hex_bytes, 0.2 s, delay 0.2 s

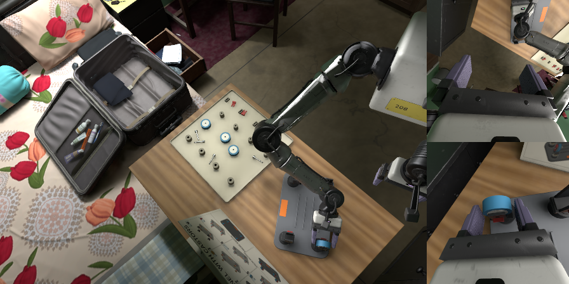R 226 1228 152, -20 51 -84, -97 0 23, 60. L 364 833 238, 0 100 0, -88 0 48, 94. Base. Camera 1299, -14 89 43, 99 15 0

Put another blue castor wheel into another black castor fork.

8497F87D38008008005A9800800800800800800000800800800
